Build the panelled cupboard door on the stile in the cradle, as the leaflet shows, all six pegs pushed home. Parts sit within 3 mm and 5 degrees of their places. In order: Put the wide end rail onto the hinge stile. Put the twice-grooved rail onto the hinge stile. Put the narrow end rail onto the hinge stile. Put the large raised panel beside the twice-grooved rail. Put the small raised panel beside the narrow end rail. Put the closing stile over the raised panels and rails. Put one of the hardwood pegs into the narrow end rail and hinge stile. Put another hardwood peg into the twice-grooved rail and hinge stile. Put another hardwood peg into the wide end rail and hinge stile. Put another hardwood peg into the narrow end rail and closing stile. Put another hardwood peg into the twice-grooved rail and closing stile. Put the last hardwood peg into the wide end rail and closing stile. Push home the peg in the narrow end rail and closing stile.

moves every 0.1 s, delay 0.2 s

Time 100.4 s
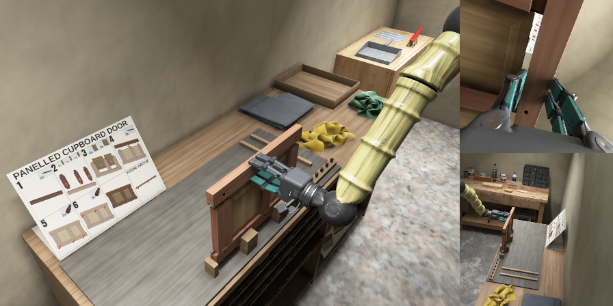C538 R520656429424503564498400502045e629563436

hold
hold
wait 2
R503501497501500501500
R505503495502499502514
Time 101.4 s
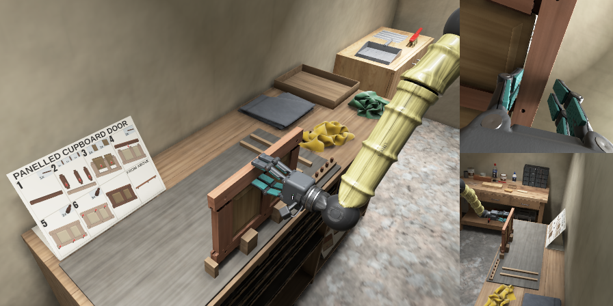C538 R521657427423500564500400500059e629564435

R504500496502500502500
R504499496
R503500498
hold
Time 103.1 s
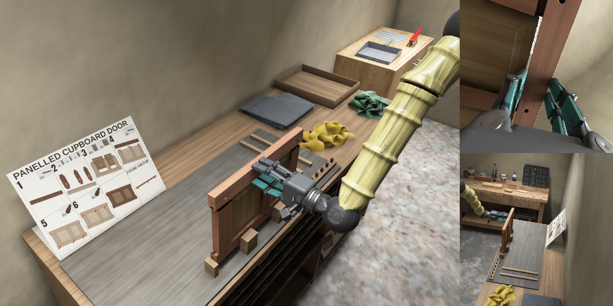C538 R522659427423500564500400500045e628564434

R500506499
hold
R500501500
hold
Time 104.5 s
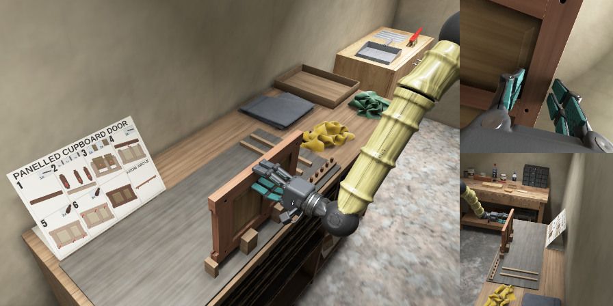C538 R522661427423500564500400500055e627566434

R542508513488506499500e511489529
R541512529484508499500e513490542
R540515537483509498500e514492549
R540516537483509498500e516494551
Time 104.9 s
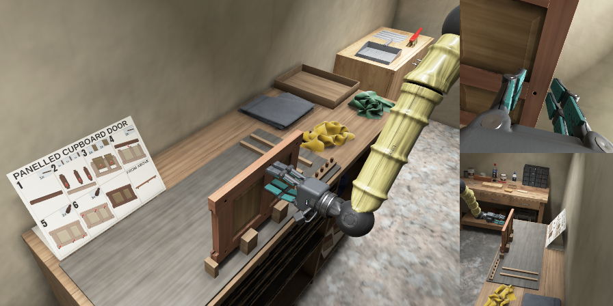C538 R534663428427508567498400510050e630563440

R541515536483510498500e518496551
R540515536483510498495e521497553
R538516537482510498500e524499555
R537517538482510498500e526502555
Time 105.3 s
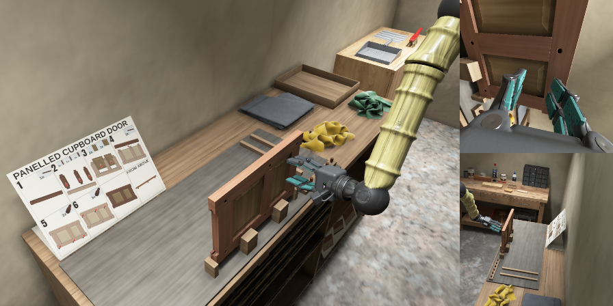C538 R549669442435525571498405532050e636560461

R535516539483510498500e528504555
R533517539483510498500e531507555
R531518540483510498500e533510555
R530519541484510498496e536512554
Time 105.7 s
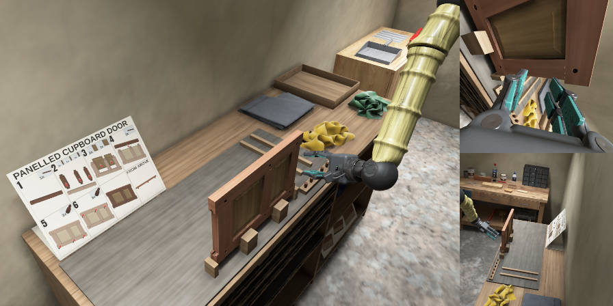C538 R566676461447547571503418557045e647560484

R527519541484511498500e537514551
R525520541484511497500e539516549
R523520542484510497500e542518548
R523521543484510498496e544520545
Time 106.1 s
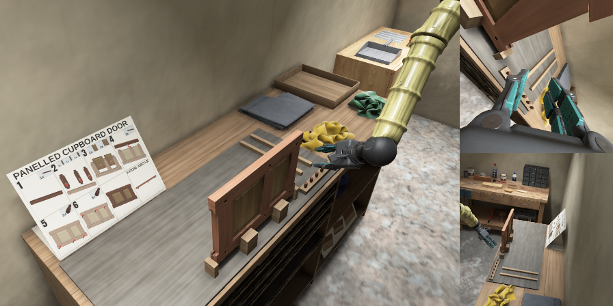C538 R579684478459565564511434574041e662565508

R522520543484511498500e544521541
R520519542484511497500e543522537
R517518538484511497500e539522532
R516518534485512497496e534522527
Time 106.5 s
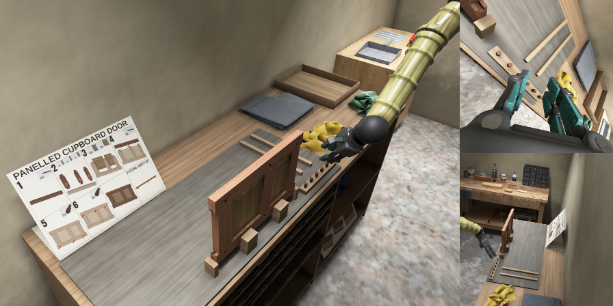C538 R588693497471581551521453586037e680574527

R513515530485512497500e530521522
R511513525485512497500e525520518
R508510520486512497500e519518514
R506509515487513497495
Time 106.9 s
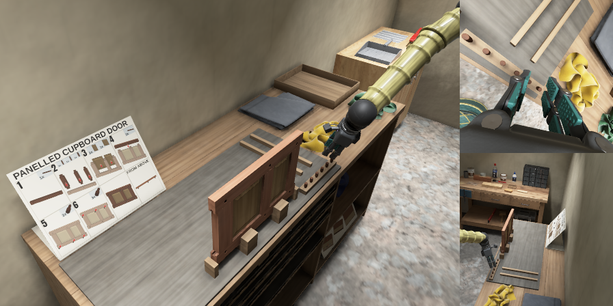C538 R595701513483592535535472590033e695583539

R504508511487513497500
R502507509487513496500
R502506508487513496500
R501507506488512497500
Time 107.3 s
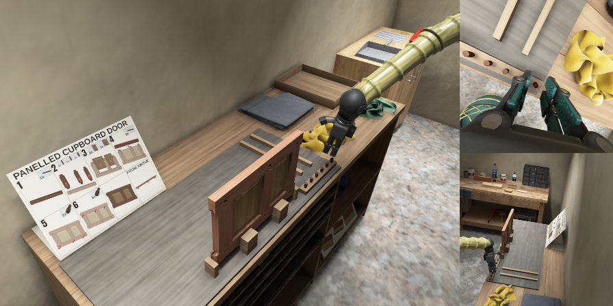C538 R598705519491598520549487586028e702590545

R501509504492509498500
R500510503495505499500e500512504
R500509500
R500505500
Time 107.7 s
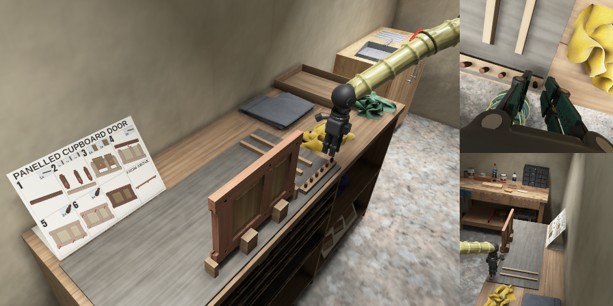C538 R598708523499600502564499577028e703595547

R500502499
hold
hold
hold
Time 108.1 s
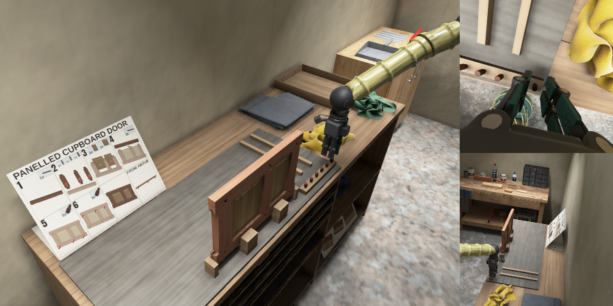C538 R598711523499600500565501576028e703598548

hold
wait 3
R499505500
R499512500
R500516501500500499500
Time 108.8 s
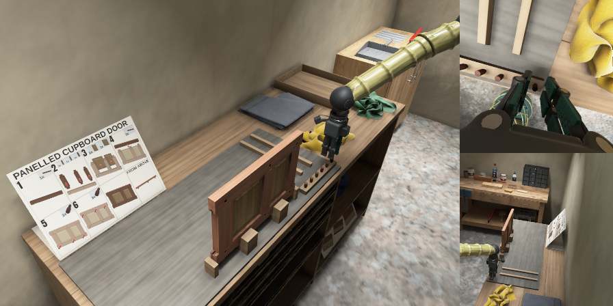C538 R598711523499600500565501576028e703598548

R500514501
R500508500
hold
hold
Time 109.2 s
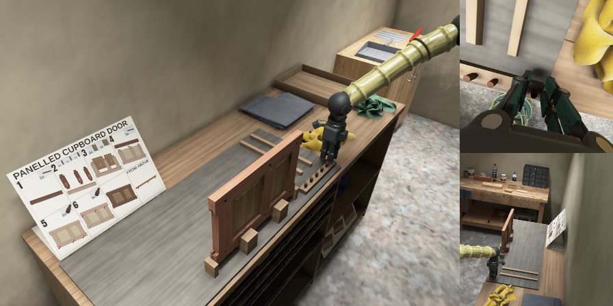C538 R598718524500600500565500576028e700600547

R500499499500500500472
hold
hold
hold
R500498500
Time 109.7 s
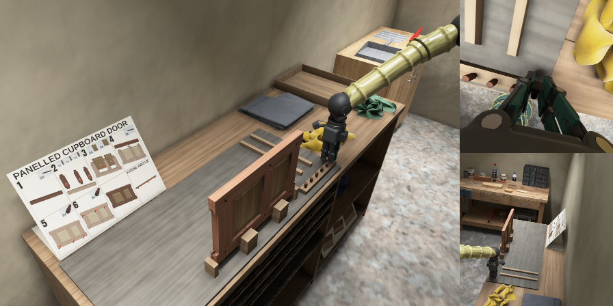C538 R598718524500600500565500576011e700600547

R500492500e506500502
R500485499
R500481499
R500482499
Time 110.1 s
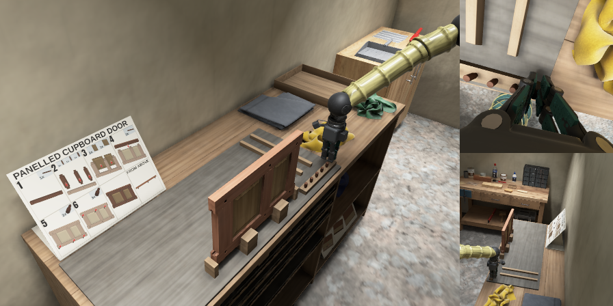C538 R598716524500600500565500576010e701600548

R500489499
hold
hold
hold
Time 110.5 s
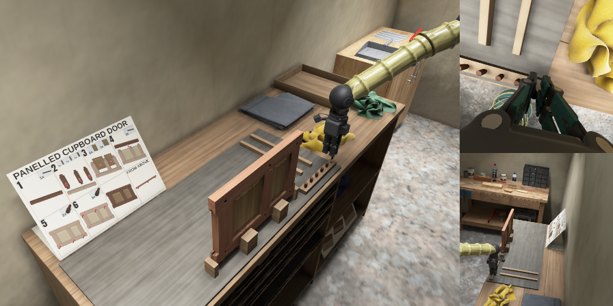C538 R598710524500600500565500576010e703597547

R500499499
R498492491503500503500
R494481477509500508500e500482494
R491473465514501511500e496472489
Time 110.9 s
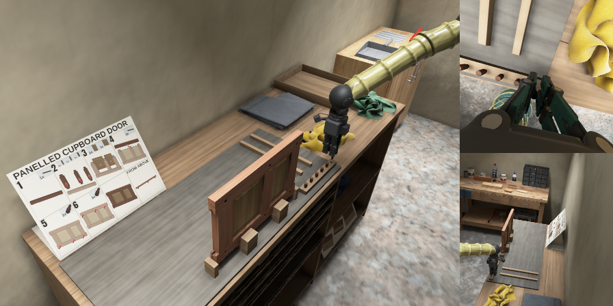C538 R598710524500600500565500576010e703597547

R490472460516501512500e489469485
R489476460515501512500e482471482
R487481461514501512500e476474480
R485487460514501513500e467479477
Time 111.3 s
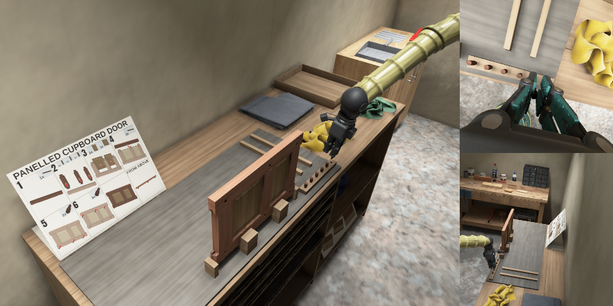C538 R595702513488598514566497575010e701587543

R483492458514502513500e460484475
R481496456514502513500e452490472
R479502456513501514500
R477506456513501514500
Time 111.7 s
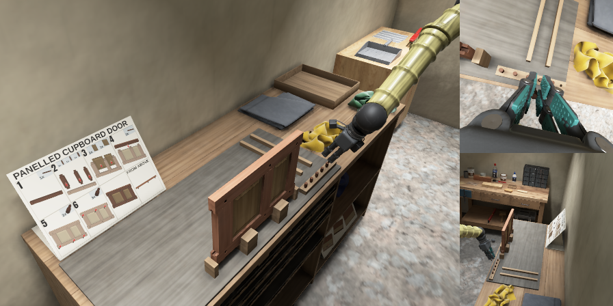C538 R589694494468587537569494572010e687577533

R477510456513501514500
R478512458513501514500e439515459
R479512462513500515500
R482512468513499515500
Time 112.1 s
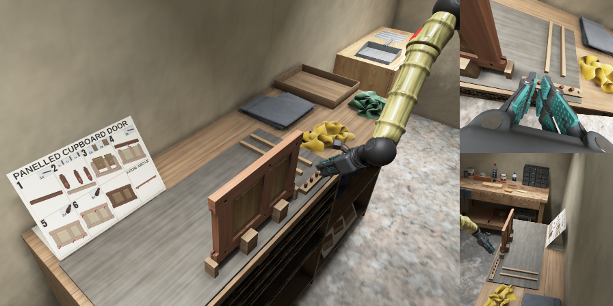C538 R580697475453570553571495570010e662577517

R485512473513499515500
R487511478513498514500
R490510483513497514500
R493509489513497514500
